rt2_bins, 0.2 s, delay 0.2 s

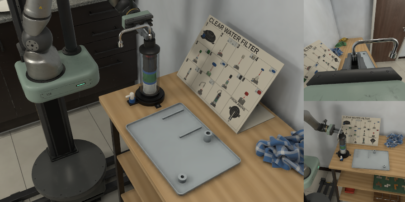R 326 350 291, 99 0 -14, 0 -100 0, 16. Base. Camera 1289 -148 906, -67 35 -65, 47 88 0

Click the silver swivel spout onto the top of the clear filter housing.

0 128 128 133 128 126 128 255 128 128 128
